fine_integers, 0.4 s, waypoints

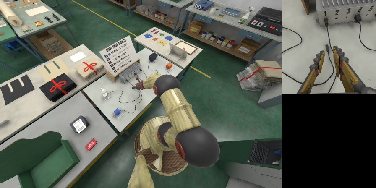R 615 -5 102, 57 18 -80, 32 -95 1, 27. Base. Camera 37 166 992, 45 -19 -87, -38 -93 0
61519,-524,10151,-28599,-4742,-9542,2701,0,0,0

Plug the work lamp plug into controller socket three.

60359,-712,9479,-28728,-4590,-9310,2702,-6,-2,3
